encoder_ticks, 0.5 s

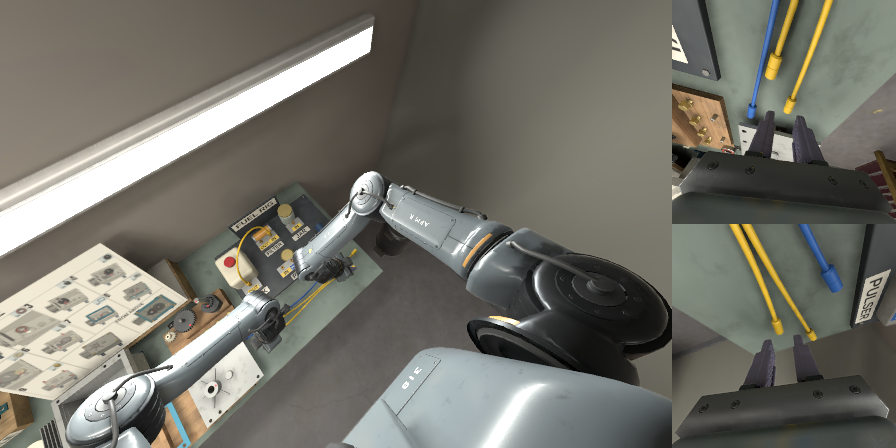R joints 65 10 -128 78 -77 -19 -87, 330 -227 43, -9 -51 -85, 97 -22 3, 28. L joints 61 13 -120 83 -75 -32 -96, 336 180 42, 4 39 -92, -100 -5 -7, 28. Torso joints 671. Base. Camera 205 -40 919, 31 -27 -91, -67 -75 0
2784,2159,590,2930,1176,1829,1063,28,2745,2200,686,2992,1196,1682,959,28,671,0,0,2048

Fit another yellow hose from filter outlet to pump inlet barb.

2758,2106,572,2857,1129,1859,1044,28,2746,2136,651,2929,1153,1735,934,28,671,0,0,2048
